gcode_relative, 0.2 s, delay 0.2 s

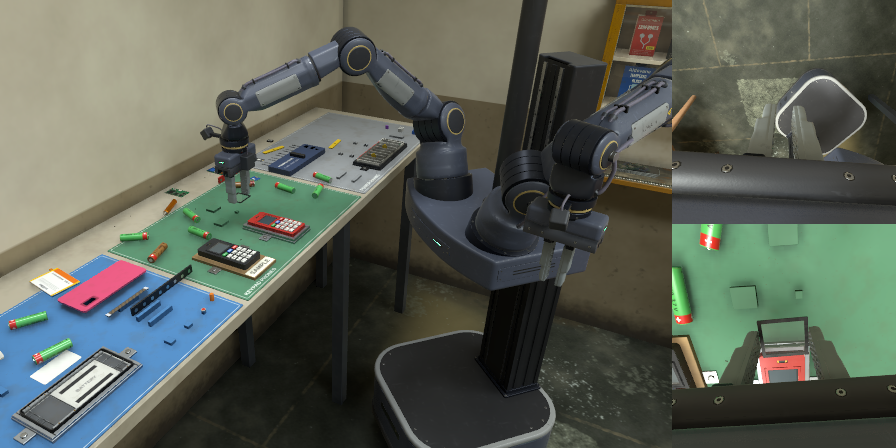R 616 -185 923, 0 0 -100, -69 -72 0, 46. L 200 473 1024, 0 0 -100, 58 -82 0, 15. Base. Camera 772 1070 1535, -27 -83 -49, -95 31 1

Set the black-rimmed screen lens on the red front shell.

T1 G91 G1 X-17.7 Y20.5 Z-13.6 A0.1 B-0.2 C-0.7 S43.6
